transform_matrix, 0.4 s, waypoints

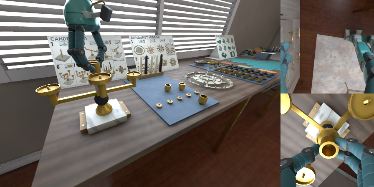R 516 -110 197, -4 0 -100, -57 82 3, 22, tips 0 -19 144, 12 22 146, -12 18 146. L 221 468 397, 0 0 -100, 0 -100 0, 126, tips 0 75 145, 12 -74 147, -12 -74 147. Base. Head -34 30. Camera 182 -50 277, 72 -48 -50, -56 -83 0
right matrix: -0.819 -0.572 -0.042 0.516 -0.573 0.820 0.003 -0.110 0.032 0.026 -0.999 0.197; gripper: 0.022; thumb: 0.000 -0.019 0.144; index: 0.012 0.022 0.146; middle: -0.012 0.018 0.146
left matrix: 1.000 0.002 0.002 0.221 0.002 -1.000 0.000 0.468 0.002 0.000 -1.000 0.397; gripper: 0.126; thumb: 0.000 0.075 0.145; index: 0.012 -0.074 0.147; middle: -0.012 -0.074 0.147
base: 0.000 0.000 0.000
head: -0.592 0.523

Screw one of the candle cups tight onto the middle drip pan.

right matrix: -0.829 -0.557 -0.042 0.517 -0.558 0.830 0.004 -0.110 0.033 0.027 -0.999 0.192; gripper: 0.006; thumb: 0.000 0.008 0.130; index: 0.012 -0.004 0.135; middle: -0.012 -0.001 0.138
left matrix: 1.000 0.001 0.002 0.221 0.001 -1.000 0.000 0.468 0.002 0.000 -1.000 0.396
